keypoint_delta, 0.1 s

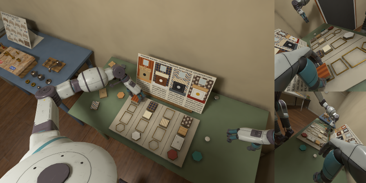R 411 940 235, 1 100 -1, -83 1 55, 70, tips 22 12 153, 34 103 155, 9 103 154. L -145 1074 625, 0 100 0, -87 0 49, 50, tips 22 -22 153, 34 -92 154, 9 -92 154. Base. Camera 1143, -11 84 53, 99 13 0

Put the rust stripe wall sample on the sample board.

R500500500504501497497501502i500501500m500500500 L501508500513500492487500507t502471494i498515497m499515496 B500500500
